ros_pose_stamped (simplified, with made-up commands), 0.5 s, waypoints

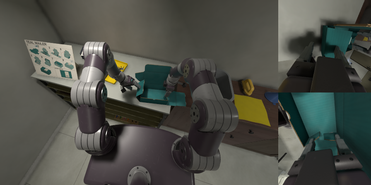R 491 -133 935, 3 3 -100, 100 2 3, 70. L 476 116 948, 13 -54 -83, -6 -84 53, 72. Base. Head 9 59. Camera 6 12 1671, 51 8 -86, 15 -99 0
right_pose: {position: {x: 0.4905, y: -0.1329, z: 0.9345}, orientation: {x: -0.701, y: -0.713, z: -0.022, w: 0.001}}
right_gripper: {position: 0.0697}
left_pose: {position: {x: 0.4761, y: 0.1155, z: 0.9477}, orientation: {x: 0.957, y: -0.012, z: 0.072, w: 0.280}}
left_gripper: {position: 0.0718}
base: {forward: 0.0000, left: 0.0000, turn_left: 0.000}
head: {pan: 0.152, tilt: 1.028}

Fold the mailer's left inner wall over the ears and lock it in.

right_pose: {position: {x: 0.4887, y: -0.1336, z: 0.9229}, orientation: {x: -0.702, y: -0.712, z: -0.015, w: 0.010}}
right_gripper: {position: 0.0704}
left_pose: {position: {x: 0.4753, y: 0.0705, z: 0.9324}, orientation: {x: 0.965, y: -0.007, z: 0.076, w: 0.252}}
left_gripper: {position: 0.0598}
base: {forward: -0.0002, left: 0.0000, turn_left: 0.000}
